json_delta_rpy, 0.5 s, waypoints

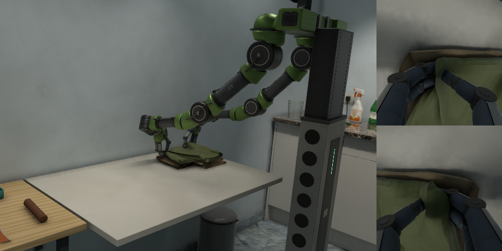R 666 -64 46, 0 39 -92, 1 -92 -39, 5, tips 0 -22 144, 12 0 144, -12 0 146. L 673 128 46, 1 -39 -92, 0 -92 39, 2, tips 0 10 143, 12 -8 147, -12 -11 145. Base. Camera -636 1636 605, 60 -78 -20, -78 -62 6

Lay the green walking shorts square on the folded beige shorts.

{"right": {"position": {"x": 0.0, "y": -7.0, "z": 0.7}, "rotation": {"roll": -9.6, "pitch": 0.0, "yaw": 0.1}, "grip": 0.57, "thumb": {"thumb_x": 0.0, "thumb_y": -24.9, "thumb_z": 2.0}, "index": {"index_x": 0.0, "index_y": 45.8, "index_z": 1.9}, "middle": {"middle_x": 0.0, "middle_y": 44.6, "middle_z": 0.1}}, "left": {"position": {"x": 0.9, "y": 6.8, "z": 0.8}, "rotation": {"roll": 9.7, "pitch": 0.4, "yaw": 0.1}, "grip": 0.57, "thumb": {"thumb_x": 0.0, "thumb_y": 37.6, "thumb_z": 2.4}, "index": {"index_x": 0.0, "index_y": -36.0, "index_z": -0.7}, "middle": {"middle_x": 0.0, "middle_y": -32.7, "middle_z": 1.1}}, "base": {"forward": -0.1, "left": 0.0, "turn_left": 0.0}}
